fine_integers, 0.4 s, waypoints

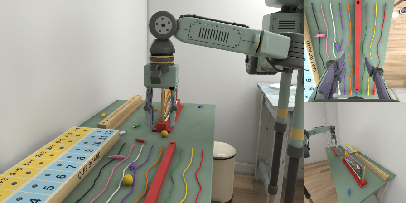R 538 483 911, 0 -1 -100, -100 0 0, 46. Base. Camera 395 1236 1145, 21 -95 -23, -98 -22 0
53791,48252,91110,22204,-22156,159,4614,0,0,0

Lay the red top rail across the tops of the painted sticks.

53248,51615,86110,22151,-22230,71,4617,19,-25,7
